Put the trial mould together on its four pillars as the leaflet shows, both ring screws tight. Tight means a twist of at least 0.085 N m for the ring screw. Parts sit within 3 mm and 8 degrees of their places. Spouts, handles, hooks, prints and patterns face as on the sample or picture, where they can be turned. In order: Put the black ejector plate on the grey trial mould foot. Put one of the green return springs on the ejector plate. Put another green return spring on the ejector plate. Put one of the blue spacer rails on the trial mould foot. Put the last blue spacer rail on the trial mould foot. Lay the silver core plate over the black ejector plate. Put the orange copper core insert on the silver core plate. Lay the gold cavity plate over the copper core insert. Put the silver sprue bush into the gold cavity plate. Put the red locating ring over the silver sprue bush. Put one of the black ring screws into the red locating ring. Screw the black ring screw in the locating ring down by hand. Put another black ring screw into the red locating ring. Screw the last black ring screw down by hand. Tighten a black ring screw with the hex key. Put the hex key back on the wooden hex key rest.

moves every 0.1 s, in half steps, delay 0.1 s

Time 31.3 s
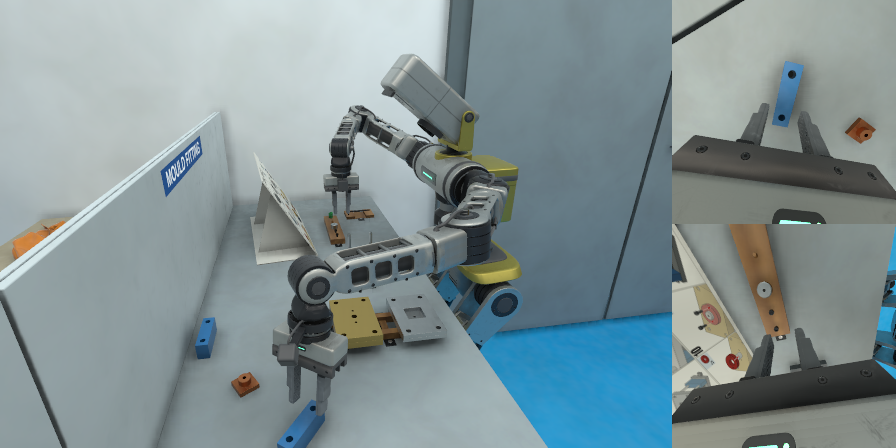C522 R502614564500600500599500513031e521546630 L485625370493599486414501551042e555569408

R473508607
R473508607
R471512603e560538549
R473520593e551534537
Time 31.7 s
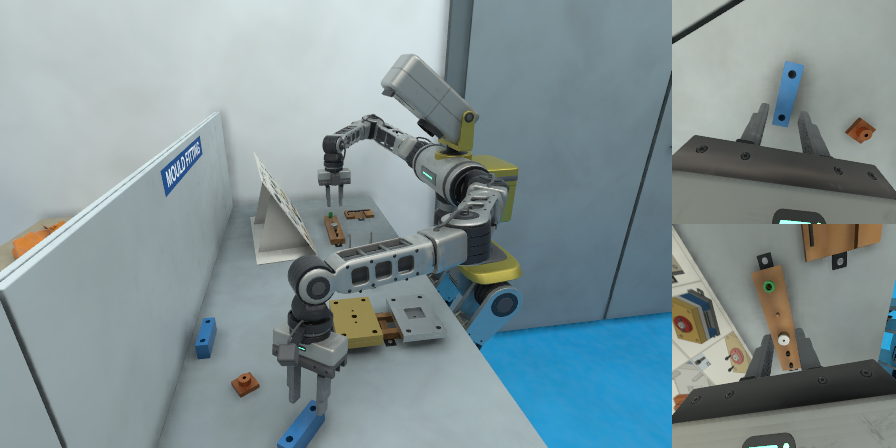C522 R496616587500600500599500513031e535556646 L485625370493599486414501551042e555569408

R480526570e533528523
R491528535
R496522512
R498514502
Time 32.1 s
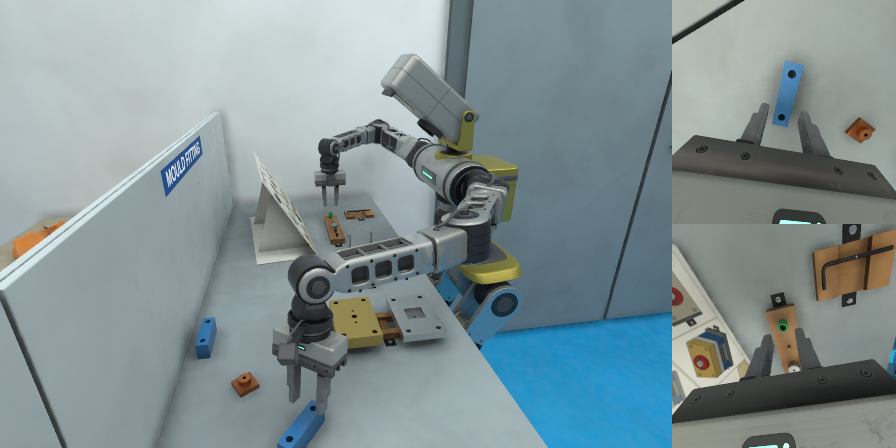C522 R493621599500600500599500513031e542562651 L485624370493599486414501551042e555569408

R500508500500500500500
R500504500
hold
hold
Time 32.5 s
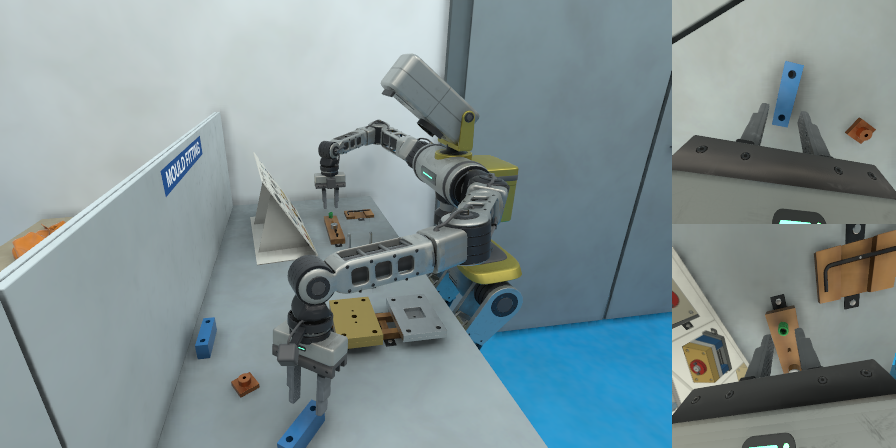C522 R493623600500600500599500514031e543563652 L485625370493599486414501551042e555569408

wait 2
R498512500
R498522500
R498528500
R500526500
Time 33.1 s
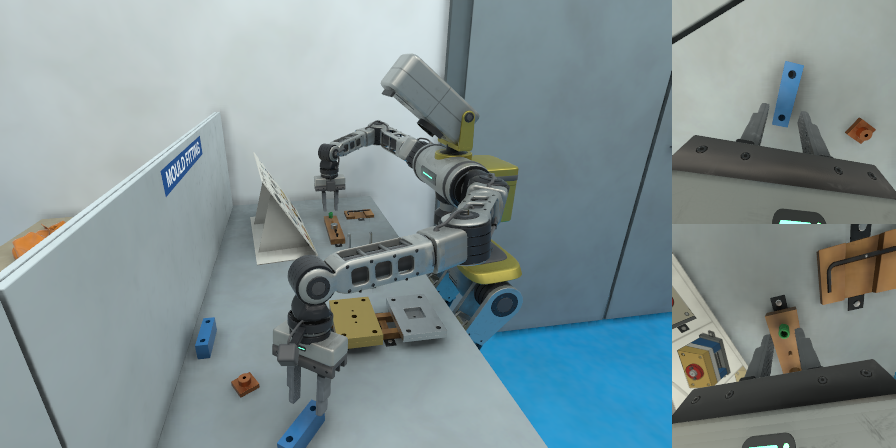C522 R492626600500600500599500514031e542563651 L485625370493599486414501551042e555569408

R500524500
R500520500
R500512500
hold
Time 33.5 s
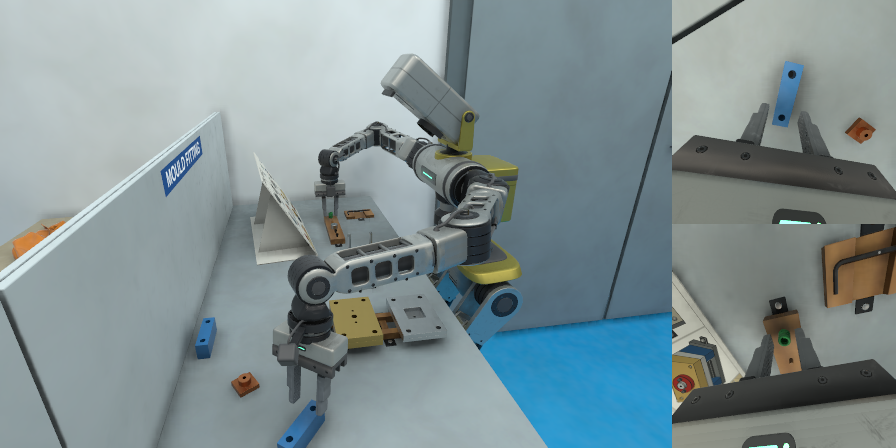C522 R492631600500600500599500513031e541564651 L485625370493599486414501551042e555569408

hold
R500500500500500500469
hold
hold
hold
